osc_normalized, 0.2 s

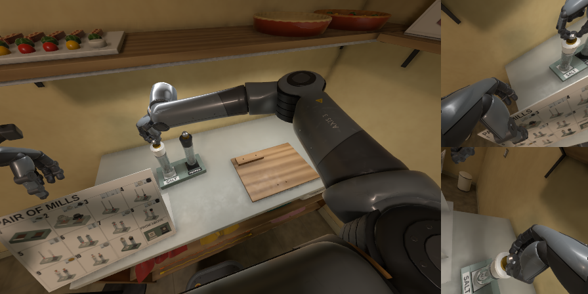R 607 117 270, 0 -1 -100, 64 77 -1, 18, tips 17 29 123, 25 65 124, 6 63 124, -14 43 56. L 434 356 337, -34 -9 -94, -90 -26 35, 59, tips 17 -9 124, 27 -85 125, 6 -85 125, -16 -85 121. Base. Head -16 47. Camera 127 -22 683, 66 -19 -73, -28 -96 0

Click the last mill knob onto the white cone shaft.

[0.001, 0.000, -0.008, 0.000, 0.000, 0.000, 0.94, 0.000, 0.000, 0.000, 0.000, 0.000, 0.000, 0.000, 0.000, 0.000, 0.000, 0.000, 0.000, 0.000, 0.000, 0.000, 0.000, 0.000, 0.000, -0.25, 0.000, 0.000, 0.000, 0.000, 0.000, 0.000, 0.000, 0.000, 0.000, 0.000, 0.000, 0.000, 0.000, 0.000, 0.000, 0.000, 0.000]
